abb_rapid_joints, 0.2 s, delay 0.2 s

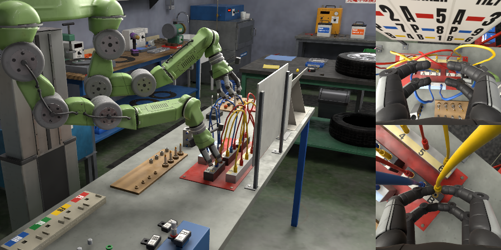R joints -54 21 46 26 17 -82 127, 476 303 76, 32 26 -91, 66 -75 1, 9, tips 18 -12 131, 18 12 131, -18 4 129, -18 -6 129. L joints 43 -18 96 49 68 -132 106, 484 466 301, 48 1 -88, 3 -100 0, 27, tips 18 22 131, 18 -21 130, -18 -21 130, -18 21 130. Torso joints 798. Base. Camera 1014 -971 720, -43 84 -34, 89 46 1
T_ROB_R: MoveAbsJ [-54.0,20.6,46.1,26.0,17.1,-81.7,126.9], vmax, fine, tool0;
T_ROB_R: g_MoveTo 8.7;
T_ROB_R: Set_thumb [17.9,-12.5,131.1];
T_ROB_R: Set_index [18.4,12.3,131.0];
T_ROB_R: Set_middle [-18.4,3.6,129.2];
T_ROB_R: Set_ring [-18.4,-6.3,128.9];
T_ROB_L: MoveAbsJ [43.2,-17.7,96.5,49.5,67.9,-132.3,106.3], vmax, fine, tool0;
T_ROB_L: g_MoveTo 27.4;
T_ROB_L: Set_thumb [18.3,22.0,131.0];
T_ROB_L: Set_index [18.4,-21.5,130.4];
T_ROB_L: Set_middle [-18.4,-21.4,130.3];
T_ROB_L: Set_ring [-18.4,20.9,130.1];
Set_torso [797.7];
Set_base [0.0,0.0,0.0];

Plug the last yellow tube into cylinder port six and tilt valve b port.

T_ROB_R: MoveAbsJ [-54.4,21.9,43.9,25.3,16.0,-79.3,127.5], vmax, fine, tool0;
T_ROB_R: g_MoveTo 0.0;
T_ROB_R: Set_thumb [18.5,6.4,116.5];
T_ROB_R: Set_index [19.4,-17.7,106.0];
T_ROB_R: Set_middle [-18.4,-22.4,106.5];
T_ROB_R: Set_ring [-18.4,20.0,107.4];
T_ROB_L: MoveAbsJ [43.1,-17.6,96.5,49.4,67.9,-132.4,106.4], vmax, fine, tool0;
T_ROB_L: g_MoveTo 27.2;
T_ROB_L: Set_index [18.4,-21.4,130.5];
T_ROB_L: Set_middle [-18.4,-21.5,130.2];
T_ROB_L: Set_ring [-18.4,20.8,129.7];
Set_base [-0.1,0.2,0.0];
